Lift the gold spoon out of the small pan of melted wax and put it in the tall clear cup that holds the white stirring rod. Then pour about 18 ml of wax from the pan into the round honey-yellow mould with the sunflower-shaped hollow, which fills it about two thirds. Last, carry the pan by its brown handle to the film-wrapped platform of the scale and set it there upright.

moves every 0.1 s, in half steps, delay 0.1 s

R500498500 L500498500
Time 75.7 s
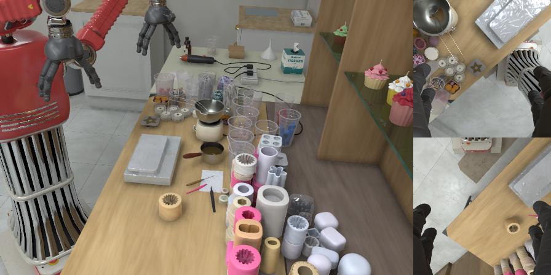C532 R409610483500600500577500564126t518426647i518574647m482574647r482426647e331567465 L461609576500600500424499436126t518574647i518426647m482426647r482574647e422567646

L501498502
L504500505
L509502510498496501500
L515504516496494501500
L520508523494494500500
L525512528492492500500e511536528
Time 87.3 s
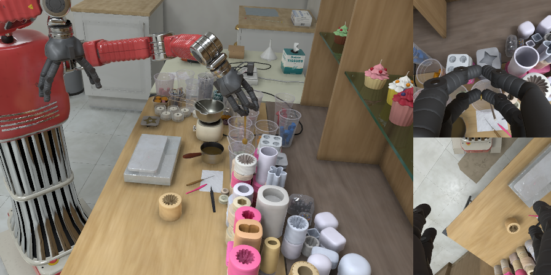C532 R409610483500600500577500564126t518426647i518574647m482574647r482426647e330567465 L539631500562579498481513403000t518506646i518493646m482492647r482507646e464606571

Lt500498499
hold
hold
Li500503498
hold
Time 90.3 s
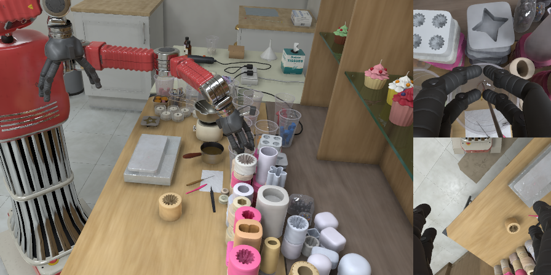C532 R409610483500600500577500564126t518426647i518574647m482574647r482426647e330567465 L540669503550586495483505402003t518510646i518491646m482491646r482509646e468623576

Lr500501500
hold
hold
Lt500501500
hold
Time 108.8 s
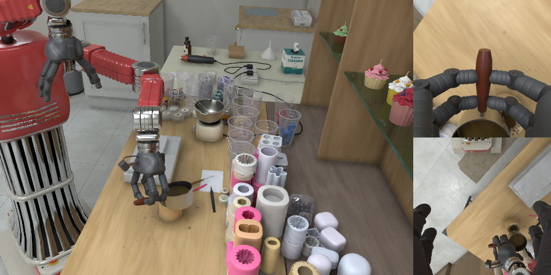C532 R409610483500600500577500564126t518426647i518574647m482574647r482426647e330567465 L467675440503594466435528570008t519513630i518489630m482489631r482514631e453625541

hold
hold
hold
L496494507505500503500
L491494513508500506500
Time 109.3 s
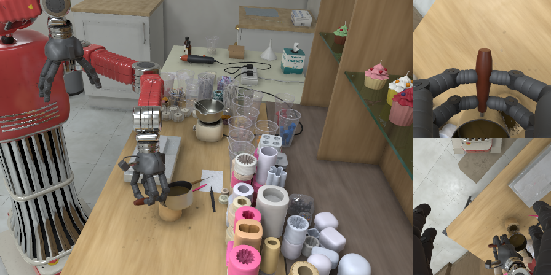C532 R409610483500600500577500564126t518426647i518574647m482574647r482426647e330567465 L467675440503594466435528570008t519513630i518489630m482489631r482514631e453625541

L487492521511500509500
L483492526516500512500
L480490531519500515500
L476492539520500519500
L472492561517500516500
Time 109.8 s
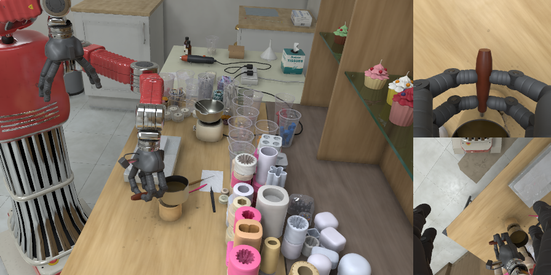C532 R409610483500600500577500564126t518426647i518574647m482574647r482426647e330567465 L463675445494597476433513573008t519513630i518489630m482488631r482514631e451624540

L468494579513500509500
L463492593
L462494595e550498596
L462494601e545498599
L460494602e536500598
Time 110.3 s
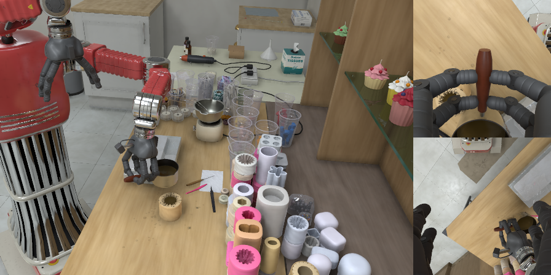C532 R409610483500600500577500564126t518426647i518574647m482574647r482426647e330567465 L454674465486598485432502573008t519513630i518489630m482488631r482514631e461624556

L460494602e529500596
L460494604e523500591
L460494604e518500593
L461494600e512498588
L464494595
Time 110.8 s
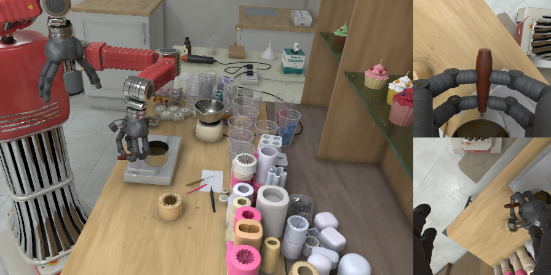C532 R409611483500600500577500564126t518426647i518574647m482574647r482426647e330567465 L444674492486598485432502573008t519513630i518489630m482488631r482514631e469624581

L467496585
L475500568t500485492m500530471r500469473
L480506550
L488514529
L495518510
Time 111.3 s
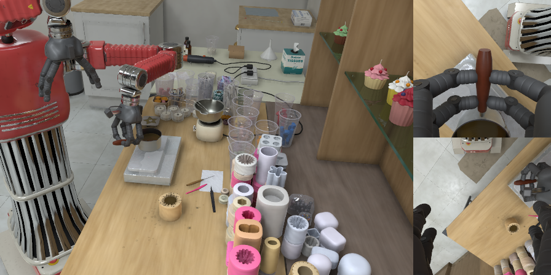C532 R409610483500600500577500564126t518426647i518574647m482574647r482426647e330567465 L437674512486598485432502573008t519513630i518489630m482488631r482514631e470625599

L499522502
L501518502
L501510502
hold
hold
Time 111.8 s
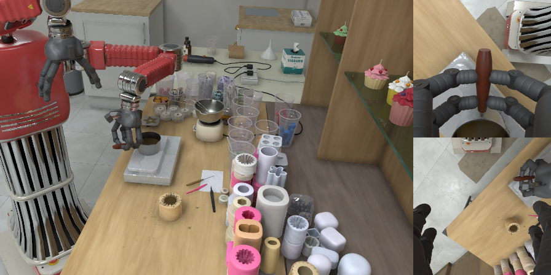C532 R409610483500600500577500564126t518426647i518574647m482574647r482426647e330567465 L436680513486598485432501573008t519513630i518489630m482488631r482514631e469627600

hold
hold
L500496500
L500498500
hold
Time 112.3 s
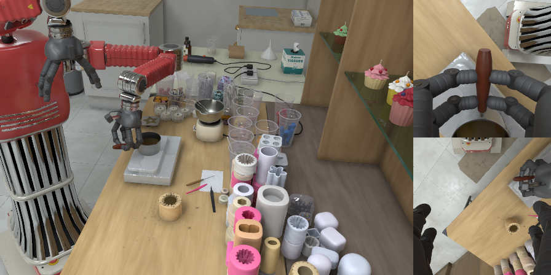C532 R409610483500600500577500564126t518426647i518574647m482574647r482426647e330567465 L436680513486598485432501573008t519513630i518489630m482488631r482514631e469627600

hold
hold
L501498502
hold
hold
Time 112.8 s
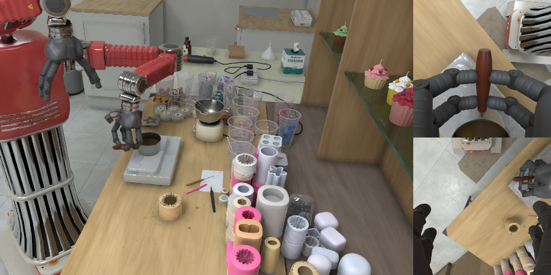C532 R409610483500600500577500564126t518426647i518574647m482574647r482426647e330567465 L436680513486598485432501573008t519513630i518489630m482488631r482514631e469627600

L500500500500500500500t500489494i501522486m500525479r501475481
Lt500496498i500508496m500510494r500490495
Lt500501500i500501500m500500501r500499500
Li500499500m500499500r500501500
Lt500501500
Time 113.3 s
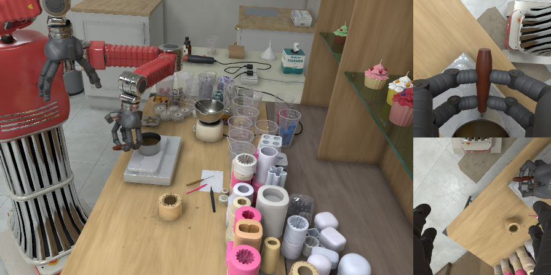C532 R409610483500600500577500564126t518426647i518574647m482574647r482426647e330567465 L436680513486598485432501573009t519514630i518489631m482489631r482514631e469627600

Li500499500m500499500r500501500
Lt500503499i500497499m500497500r500503500
Lt500507500i500491499m500491500r500507500
Lt500511500i500487499m500488500r500510500
Lm500489500r500509500
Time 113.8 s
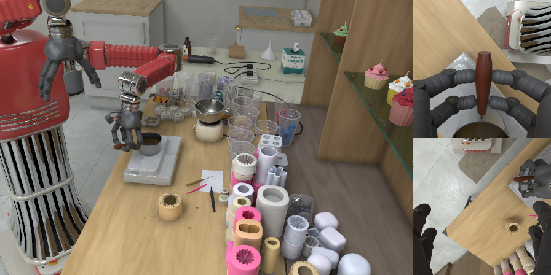C532 R409610483500600500577500564126t518426647i518574647m482574647r482426647e330567465 L436680513486598485432501573017t519518630i518485630m482485631r482517631e469627600

hold
hold
Li500499501
hold
hold
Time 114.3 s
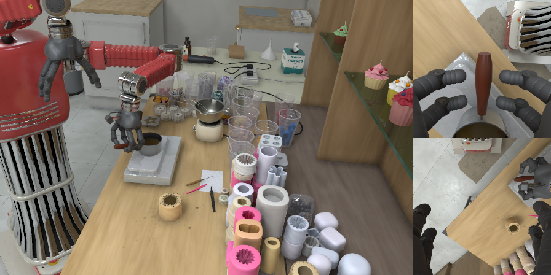C532 R409610483500600500577500564126t518426647i518574647m482574647r482426647e330567465 L436680513486598485432501573037t519527630i518474630m482474631r482526631e469627600

hold
L499482502t500501501i500499500m500499500r500502500
L499464502t500504501i500495500m500495500r500505500
L498444501t500507503i500492503m500492503r500508503
L498432501t500510507i500489507m500489507r500510507
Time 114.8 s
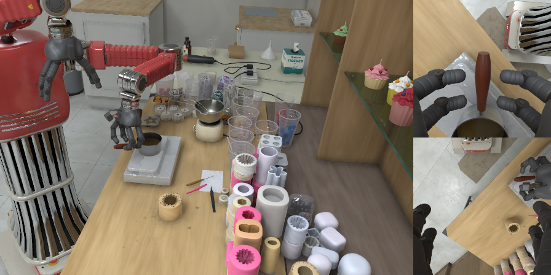C532 R409610483500600500577500564126t518426647i518574647m482574647r482426647e330567465 L436677513486598485432501573039t519528631i518473631m482473631r482527631e469626600

L498428501i500492507m500492507r500508507e501470496
L499430502e499466496
L499442502
L500456500
L500480500
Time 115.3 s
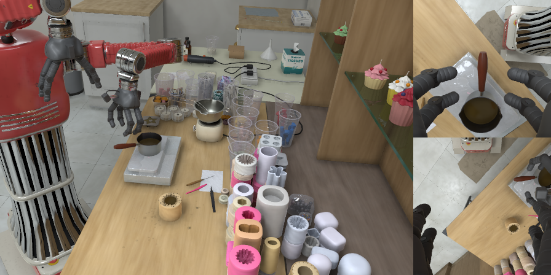C532 R409610483500600500577500564126t518426647i518574647m482574647r482426647e330566465 L436660513486598485432501573060t519538638i518462638m482462638r482538638e469619598

L500492500
hold
hold
hold
hold
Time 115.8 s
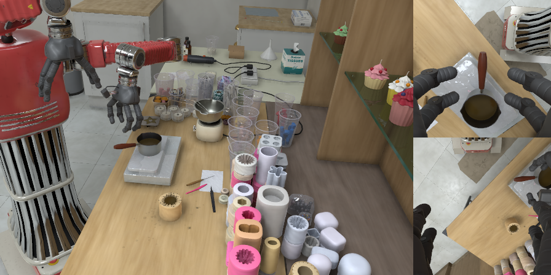C532 R409610483500600500577500564126t518426647i518574647m482574647r482426647e330567465 L436657513486598485432501573060t519538638i518462638m482462638r482538638e469618598

hold
hold
hold
hold
hold
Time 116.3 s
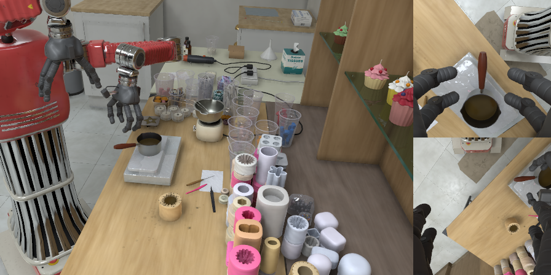C532 R409610483500600500577500564126t518426647i518574647m482574647r482426647e330567465 L436657513486598485432501573060t519538638i518462638m482462638r482538638e469618598

hold
hold
hold
hold
hold
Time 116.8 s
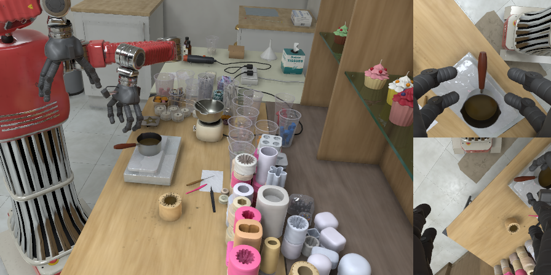C532 R409610483500600500577500564126t518426647i518574647m482574647r482426647e330567465 L436657513486598485432501573060t519538638i518462638m482462638r482538638e469618598

hold
hold
hold
hold
hold
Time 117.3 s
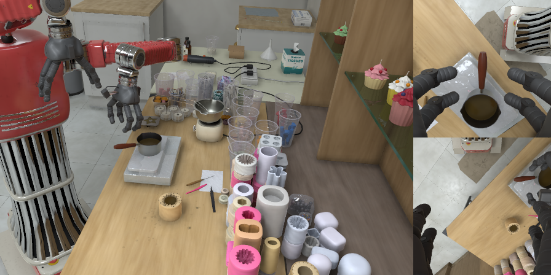C532 R409610483500600500577500564126t518426647i518574647m482574647r482426647e330567465 L436657513486598485432501573060t519538638i518462638m482462638r482538638e469618598

done
